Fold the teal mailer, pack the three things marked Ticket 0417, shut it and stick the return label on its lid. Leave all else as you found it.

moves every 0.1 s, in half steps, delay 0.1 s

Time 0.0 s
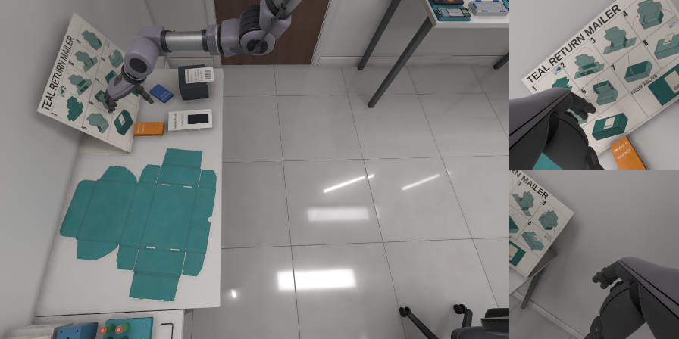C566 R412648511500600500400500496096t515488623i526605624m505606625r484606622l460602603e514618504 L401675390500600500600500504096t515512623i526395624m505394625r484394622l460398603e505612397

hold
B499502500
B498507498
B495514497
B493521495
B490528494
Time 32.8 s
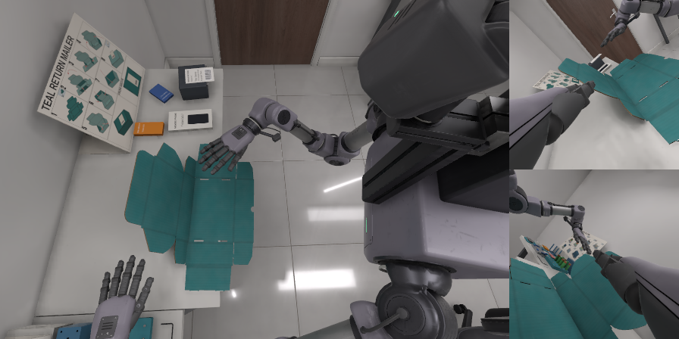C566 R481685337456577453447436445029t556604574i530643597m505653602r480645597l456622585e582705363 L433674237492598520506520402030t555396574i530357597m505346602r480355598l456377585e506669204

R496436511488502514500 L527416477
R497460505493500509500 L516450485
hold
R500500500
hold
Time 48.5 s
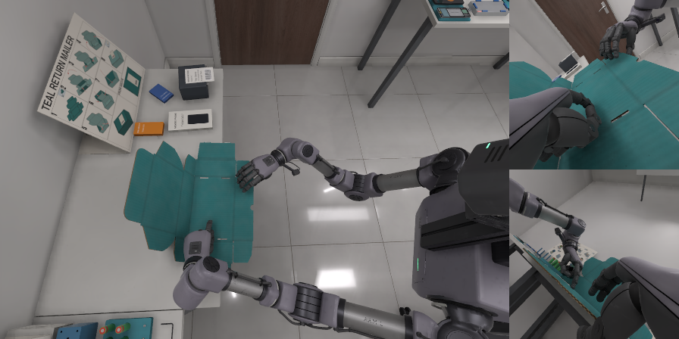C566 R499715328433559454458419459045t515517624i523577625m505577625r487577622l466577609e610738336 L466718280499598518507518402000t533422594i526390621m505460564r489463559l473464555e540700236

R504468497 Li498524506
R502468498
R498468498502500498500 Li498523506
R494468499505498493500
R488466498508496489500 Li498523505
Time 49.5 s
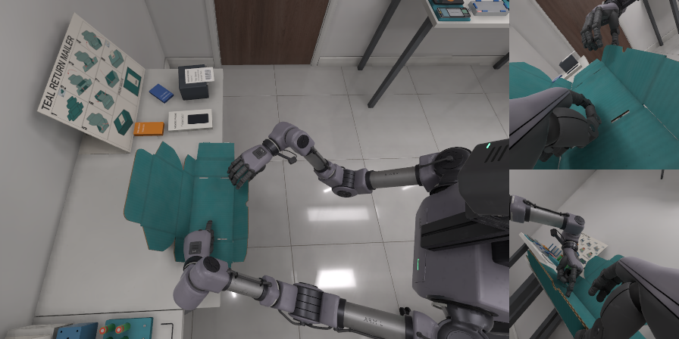C566 R493702328452577458446436446050t516512624i523577625m505577625r487577622l466577609e591724336 L466718280498598518507518402000t533422594i526390622m505460564r489463559l473464555e540700236

R479492495516490473500t498511499
R479494495516490473500t498511499 L507528493488500498500
R479496495516492475500t498511499
R481496495516492475500t499511499 Li498522504
R489500498
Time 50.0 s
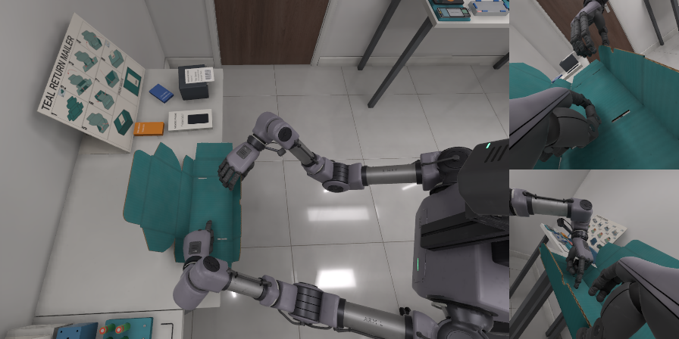C566 R488701327475591466438458434046t515516624i523577625m505577625r487577622l466577609e578708335 L466718281498598518508518402000t533422594i526391622m505460564r489463559l473464555e540700236

R498500498503498495500t499510499 Li498521504
hold
hold
R499500494t499507499i500501500m500502500r500501500l500501500
R497500492502498500500t499503499i500505500m500505500r500505500l499505500
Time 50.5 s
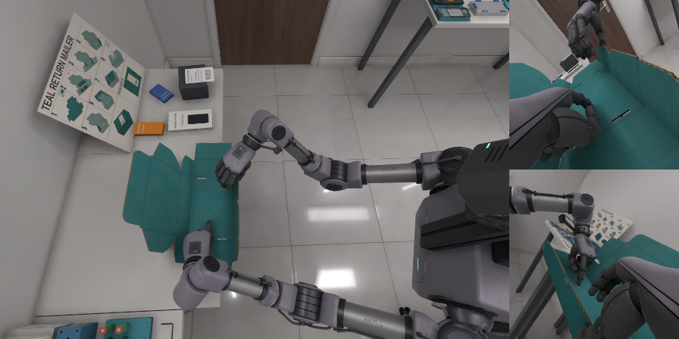C566 R487700327477592468437461433044t515517624i523577625m505577625r487577622l466577609e576706335 L466718281498598518508518402000t533422594i526391621m505460564r489463559l473464555e540700236

R497500492502498498500t499498500i501508500m500508500r499508500l498508500
R497500492t499493500i501510500m500510500r499510500l499507501
R497500492500498498500t499490500i501510500m500511500r499510500l499506500
R495502495t499487500i501511500m500511500r499511500l499506499
R495502495t499485499i501511500m500511500r499511500l498510496 Li498521505
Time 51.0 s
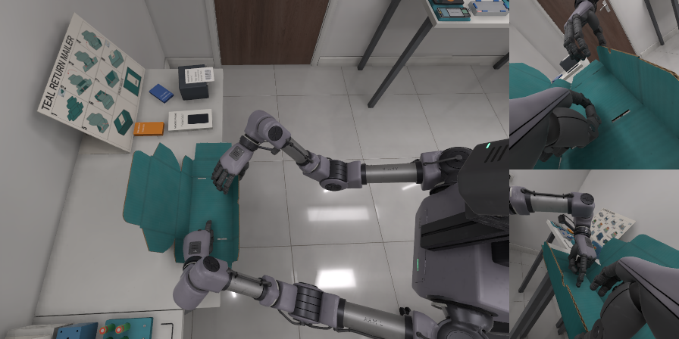C566 R485700326480592468438462431074t516503625i525592626m505592625r485592622l463589609e575703335 L466718280498598517508518402000t533422594i526390621m505460564r489463559l473464555e540700236

R497504496502498498500t498483498m500511500r499510500
R497504496t498484496i501507500m500511500r499508500l498507497
R497502496t497488496i501507499r499507500l498507497 Li498521505
R497504496502498498500t497495497l498507496
R497504496t497500499
